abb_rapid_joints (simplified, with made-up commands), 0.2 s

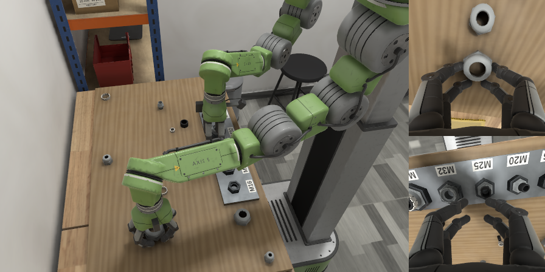R joints -39 -24 72 65 118 150 72, 377 38 85, 0 0 -100, 10 100 0, 30, tips 19 -23 146, 18 23 147, -18 21 146, -18 -21 146. L joints 13 13 54 29 39 -117 38, 584 312 30, 1 0 -100, -98 -19 -1, 45, tips 18 31 146, 18 -30 146, -18 -17 144, -18 16 143. Torso joints 769. Base. Camera 547 740 832, -14 -68 -72, -98 19 1
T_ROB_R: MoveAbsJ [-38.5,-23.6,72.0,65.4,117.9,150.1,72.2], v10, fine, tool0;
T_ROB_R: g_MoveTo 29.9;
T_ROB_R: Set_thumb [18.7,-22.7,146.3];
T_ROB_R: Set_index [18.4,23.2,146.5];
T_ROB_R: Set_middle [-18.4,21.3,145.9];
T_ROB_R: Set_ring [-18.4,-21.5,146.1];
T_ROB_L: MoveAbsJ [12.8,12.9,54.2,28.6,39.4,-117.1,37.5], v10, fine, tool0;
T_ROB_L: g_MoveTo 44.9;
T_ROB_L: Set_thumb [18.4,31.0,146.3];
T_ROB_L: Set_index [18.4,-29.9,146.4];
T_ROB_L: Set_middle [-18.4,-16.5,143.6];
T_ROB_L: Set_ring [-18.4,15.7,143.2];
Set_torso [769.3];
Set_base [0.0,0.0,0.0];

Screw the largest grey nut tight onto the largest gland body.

T_ROB_R: MoveAbsJ [-30.2,-26.9,75.3,64.8,119.3,148.4,65.8], v300, fine, tool0;
T_ROB_R: g_MoveTo 36.7;
T_ROB_R: Set_thumb [18.5,-26.2,146.5];
T_ROB_R: Set_index [18.4,26.6,146.3];
T_ROB_R: Set_middle [-18.4,26.4,146.4];
T_ROB_R: Set_ring [-18.4,-26.6,146.9];
T_ROB_L: MoveAbsJ [12.8,13.1,54.4,30.8,41.7,-121.0,39.8], v100, fine, tool0;
T_ROB_L: g_MoveTo 29.9;
T_ROB_L: Set_thumb [18.4,19.7,143.7];
T_ROB_L: Set_index [18.4,-15.1,142.6];
T_ROB_L: Set_middle [-18.4,-16.5,143.8];
T_ROB_L: Set_ring [-18.4,15.0,142.8];
Set_torso [771.9];
Set_base [0.1,0.1,0.0];
